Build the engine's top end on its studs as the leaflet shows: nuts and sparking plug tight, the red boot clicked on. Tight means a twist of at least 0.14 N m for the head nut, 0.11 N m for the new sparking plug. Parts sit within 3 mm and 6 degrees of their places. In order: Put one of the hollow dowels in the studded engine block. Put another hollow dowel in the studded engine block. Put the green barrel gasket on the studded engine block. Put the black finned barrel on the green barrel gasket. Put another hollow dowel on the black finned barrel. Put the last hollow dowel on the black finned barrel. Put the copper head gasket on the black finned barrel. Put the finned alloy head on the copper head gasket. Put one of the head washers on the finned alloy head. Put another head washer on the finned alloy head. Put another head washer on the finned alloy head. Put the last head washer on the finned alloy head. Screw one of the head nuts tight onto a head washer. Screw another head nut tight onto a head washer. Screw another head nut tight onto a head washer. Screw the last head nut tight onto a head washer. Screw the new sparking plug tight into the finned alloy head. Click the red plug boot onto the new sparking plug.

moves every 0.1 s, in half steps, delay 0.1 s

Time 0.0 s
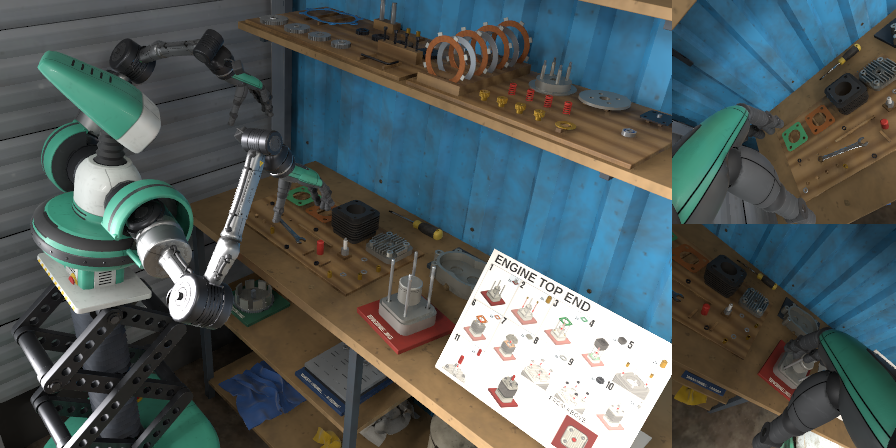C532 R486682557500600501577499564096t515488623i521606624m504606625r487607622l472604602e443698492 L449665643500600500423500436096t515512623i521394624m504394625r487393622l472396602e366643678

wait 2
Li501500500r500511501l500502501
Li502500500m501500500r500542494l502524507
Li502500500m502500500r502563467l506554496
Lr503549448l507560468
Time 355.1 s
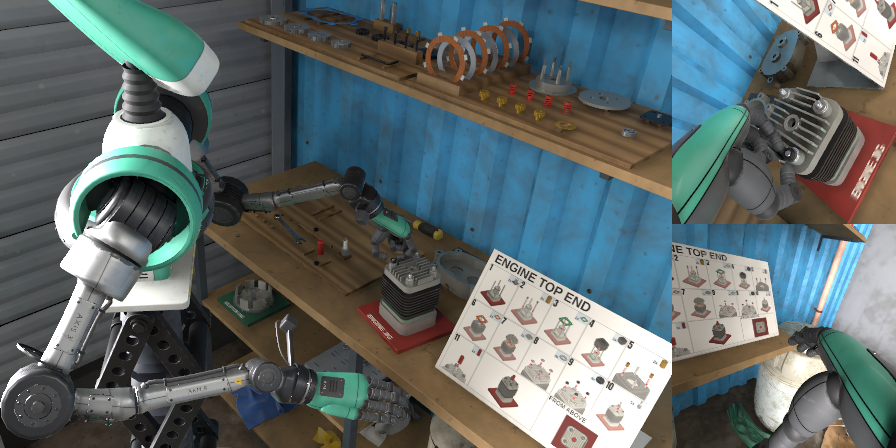C532 R525720456547581536588460474096t515479618i521615619m504616620r488616616l472611597e402681413 L540719565500600501400500499009t517470606i518435608m506456574r490460566l479460559e440698589

L497500471t501500500i500502500
L497500466
L518500472i501505499
L542500491t501500500i501506498
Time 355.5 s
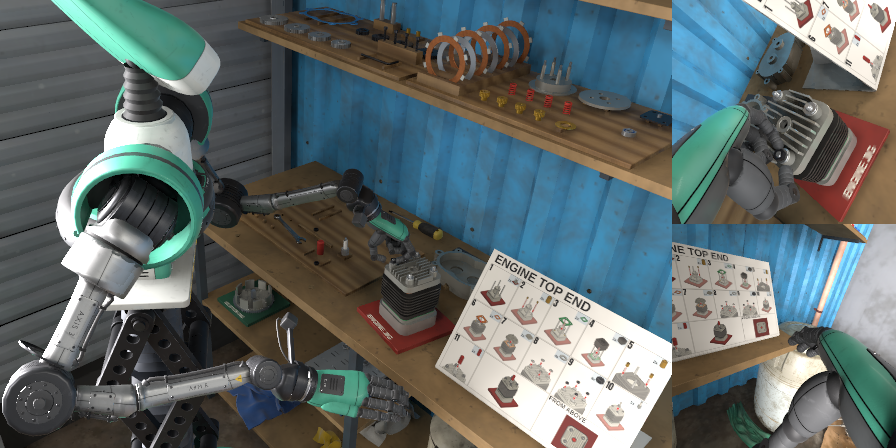C532 R525720456547581536588460474096t515479618i521615619m504616620r488616616l472611597e402681413 L540719561500600500400500499009t517469606i517434609m506456574r490460566l479460559e440698588

L535498510i500502499
L511500522i500499500
L502500530
L502502533t496500500
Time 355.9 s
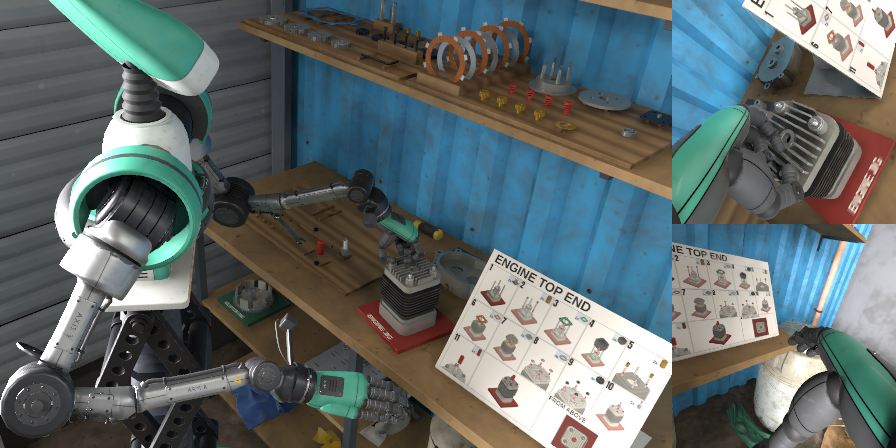C532 R524720455547581536588460474096t515479618i521615619m504616620r488616616l472611597e402681413 L546718562500600500400500499008t523470606i518436608m506456574r490460566l479460559e445697587

L479504528
L457506523t494499500
L462506520t492500500
L481502506
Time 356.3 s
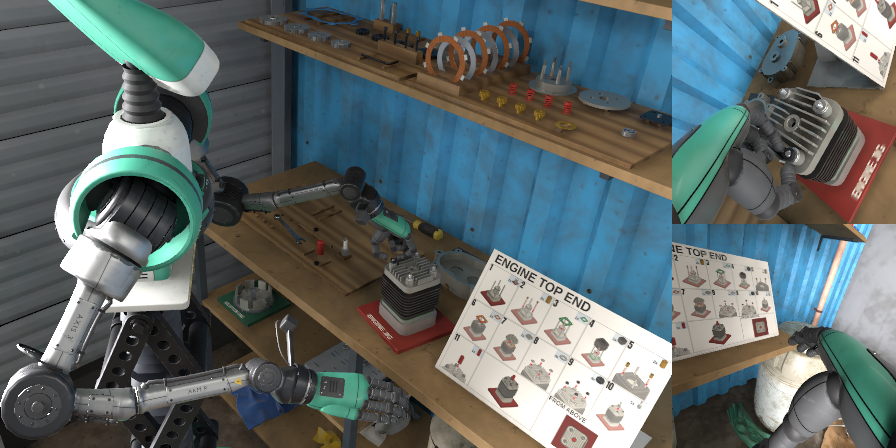C532 R525720455547581536588460474096t515479618i521615619m504616620r488616616l472611597e402681413 L540719565500600501400500499009t518470606i518436608m506456574r490460566l479460559e440698589

L493498498t499500500
Li500501500
L500500494t501500500
L504502489
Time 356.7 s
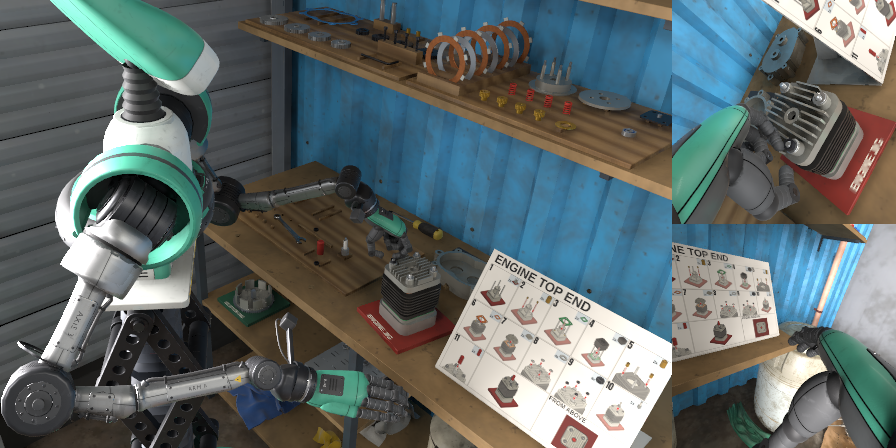C532 R524720456547581536588460474096t515479618i521615619m504616620r488616616l472611597e402681413 L539719566500600500400500499009t517470606i518435608m506456574r490460566l479460559e438698590

L506500479
L501500467
L497502463i500502499
L518502472i501505498
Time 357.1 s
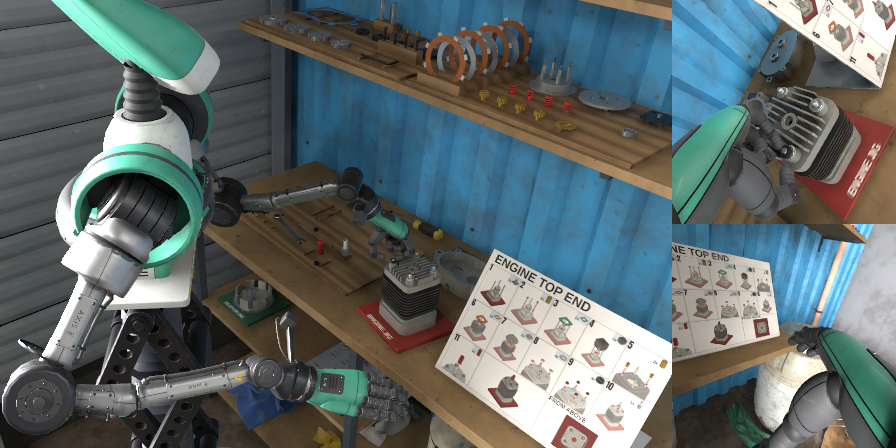C532 R525720456547581536588460474096t515479618i521615619m504616620r488616616l472611597e402681413 L540719562500600500400500499010t518470606i517433609m506456574r490460566l479460559e440698588

L541500489i501506498
L536498509i500502499
L511500522
L500500531i500499500
